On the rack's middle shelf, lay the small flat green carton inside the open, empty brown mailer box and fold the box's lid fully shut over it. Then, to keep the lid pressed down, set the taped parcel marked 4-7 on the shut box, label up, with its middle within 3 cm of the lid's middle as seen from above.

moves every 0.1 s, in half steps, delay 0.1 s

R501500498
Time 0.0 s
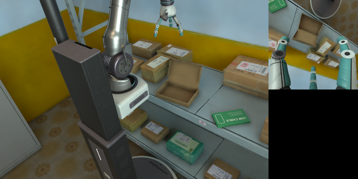C538 R523616505500600500428500570119t500431623i559534623m441534623e483547466

Rt500497499i503502499m497502499
Rt500487494i511506494m489506494
Rt500476485i521512485m479512485
Rt500472479i525514478m475514478
Rt500479481i520512480m480512480
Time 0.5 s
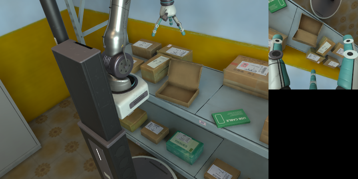C538 R523616505500600500428500569119t500410611i577544612m423544612e483547466

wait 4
Rt500495495
hold
hold
R517516482500506500500t500501500i496498505m504498505
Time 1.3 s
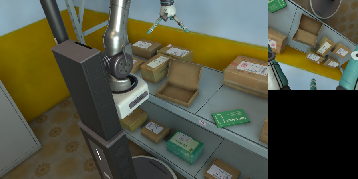C538 R523616505500600500428500570119t500400601i587550600m413550600e483547466

R534534467500512500500t500513510i489494511m511494511
R554552448500518500500t500512509i489494510m511494510
R567566435500522500500t500505502i493496506m507496506
R573576427500526500500i496498502m504498502
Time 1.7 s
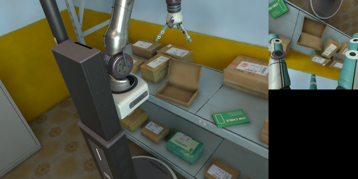C538 R533626496499600499437500578119t500415615i576544612m424544612e490549466

R576578427501526498500t500497495
R576578427501526498500t500505502i497498501m503498501
R576578427501526498500t500507505i497498502m503498502
R577578425501528498500i497498502m503498502
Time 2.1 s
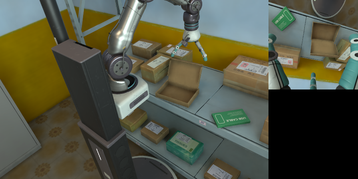C538 R549643481499600500453500588119t500415612i573542613m427542613e504555463

R577578425501528498500t500506504i493496505m507496505
R577578425501526498500t500501500i499500500m501500500
R574578426501526498500i499500500m501500500
R574578426501526498500t500498499
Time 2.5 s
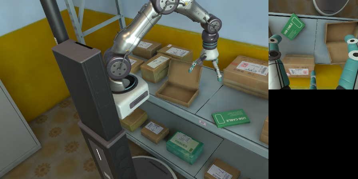C538 R565660465499600500471500596119t500419615i570541615m430541615e520568458

R575580428501526498500t500499500
R569582434501524498500
R560584442499522497500
R544586457499516497500
